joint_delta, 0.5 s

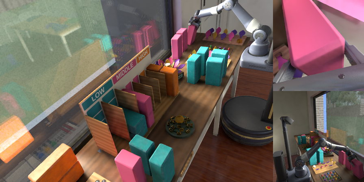R joints 10 58 49 -34 47 101, 746 -215 203, 40 -48 -78, 90 5 44, 90. Torso joints 576. Base. Camera -115 1890 1094, 53 -60 -60, -81 -56 -16

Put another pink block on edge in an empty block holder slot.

R509438623468445539491 B500500500
